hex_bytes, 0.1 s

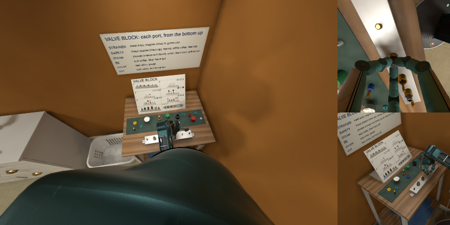R 28 776 313, 3 100 -1, -67 1 -74, 7, tips 0 -13 151, 10 6 152, -10 6 152. Base. Head 20 57. Camera 844, 0 84 54, 100 0 0

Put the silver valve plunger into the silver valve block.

800800800800800800EFE8007C980B83281D80C7D081C80F800800800800800
